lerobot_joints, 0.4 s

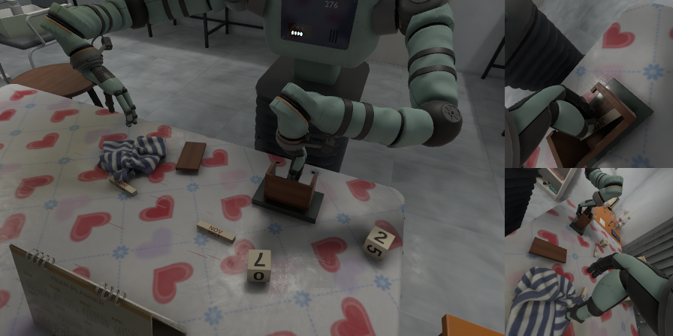R joints 44 73 -21 90 135 -93 -29, 510 -340 145, 0 0 -100, 26 97 0, 68, tips 13 -1 104, 18 80 105, 3 79 105. L joints 66 30 -53 96 120 -132 -61, 467 71 46, 44 1 -90, 90 0 44, 0, tips 13 -34 102, 18 -42 103, 4 -46 105. Torso joints 185. Base. Camera 963 171 530, -70 -28 -66, -39 92 3
{"right_j1.pos": 43.5, "right_j2.pos": 72.5, "right_j3.pos": -21.4, "right_j4.pos": 90.1, "right_j5.pos": 135.3, "right_j6.pos": -93.1, "right_j7.pos": -28.8, "right_grip.pos": 84, "right_thumb_x.pos": 12.9, "right_thumb_y.pos": -0.8, "right_thumb_z.pos": 104.5, "right_index_x.pos": 17.7, "right_index_y.pos": 79.6, "right_index_z.pos": 105.2, "right_middle_x.pos": 3.2, "right_middle_y.pos": 79.4, "right_middle_z.pos": 105.0, "left_j1.pos": 65.6, "left_j2.pos": 30.3, "left_j3.pos": -52.9, "left_j4.pos": 95.8, "left_j5.pos": 120.3, "left_j6.pos": -132.3, "left_j7.pos": -60.7, "left_grip.pos": 0, "left_thumb_x.pos": 13.3, "left_thumb_y.pos": -34.2, "left_thumb_z.pos": 102.4, "left_index_x.pos": 17.9, "left_index_y.pos": -42.2, "left_index_z.pos": 103.5, "left_middle_x.pos": 3.5, "left_middle_y.pos": -45.8, "left_middle_z.pos": 104.5, "t1.pos": 185.3, "forward.pos": 0.0, "left.pos": 0.0, "turn_left.pos": 0.0}

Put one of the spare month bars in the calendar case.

{"right_j1.pos": 43.5, "right_j2.pos": 72.6, "right_j3.pos": -21.4, "right_j4.pos": 90.2, "right_j5.pos": 135.3, "right_j6.pos": -93.1, "right_j7.pos": -28.7, "right_grip.pos": 84, "right_thumb_x.pos": 12.9, "right_thumb_y.pos": -1.1, "right_thumb_z.pos": 104.4, "right_index_x.pos": 17.7, "right_index_y.pos": 79.4, "right_index_z.pos": 104.8, "right_middle_x.pos": 3.3, "right_middle_y.pos": 79.6, "right_middle_z.pos": 105.0, "left_j1.pos": 65.5, "left_j2.pos": 30.2, "left_j3.pos": -52.8, "left_j4.pos": 95.7, "left_j5.pos": 120.2, "left_j6.pos": -132.2, "left_j7.pos": -60.8, "left_grip.pos": 23, "left_thumb_x.pos": 12.2, "left_thumb_y.pos": -23.2, "left_thumb_z.pos": 104.8, "left_index_x.pos": 18.0, "left_index_y.pos": -55.1, "left_index_z.pos": 105.6, "left_middle_x.pos": 3.5, "left_middle_y.pos": -55.4, "left_middle_z.pos": 105.6, "t1.pos": 185.2, "forward.pos": -0.1, "left.pos": 0.0, "turn_left.pos": 0.0}
